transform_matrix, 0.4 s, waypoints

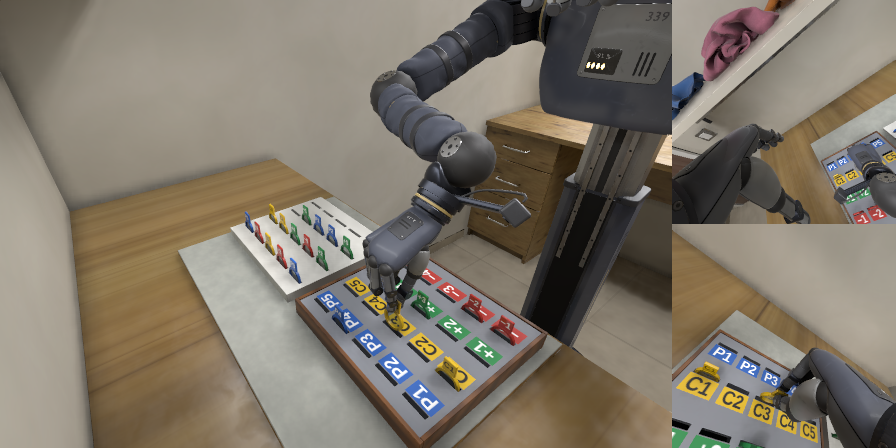R 626 -34 956, 6 0 -100, 98 -19 6, 0, tips 15 37 125, 17 51 125, 6 44 64, -10 41 58, -22 41 52. L 580 82 1328, 0 0 -100, -100 0 0, 96, tips 15 12 123, 21 -106 124, 4 -106 125, -13 -107 122, -28 -104 102. Base. Camera 917 211 1325, -52 -67 -53, -78 63 -3
right matrix: 0.189 0.980 0.057 0.626 0.982 -0.190 -0.003 -0.034 0.008 0.056 -0.998 0.956; gripper: 0.000; thumb: 0.015 0.037 0.125; index: 0.017 0.051 0.125; middle: 0.006 0.044 0.064; ring: -0.010 0.041 0.058; little: -0.022 0.041 0.052
left matrix: 0.001 -1.000 -0.001 0.580 -1.000 -0.001 0.000 0.082 0.000 0.001 -1.000 1.328; gripper: 0.096; thumb: 0.015 0.012 0.123; index: 0.021 -0.106 0.124; middle: 0.004 -0.106 0.125; ring: -0.013 -0.107 0.122; little: -0.028 -0.104 0.102
base: 0.000 0.000 0.000

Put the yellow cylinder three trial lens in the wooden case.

right matrix: 0.180 0.981 0.065 0.626 0.984 -0.180 -0.004 -0.034 0.008 0.065 -0.998 0.947; thumb: 0.016 0.047 0.122; index: 0.018 0.045 0.123; middle: 0.006 0.045 0.065; little: -0.021 0.041 0.052
left matrix: 0.001 -1.000 -0.001 0.580 -1.000 -0.001 0.000 0.082 0.000 0.001 -1.000 1.329
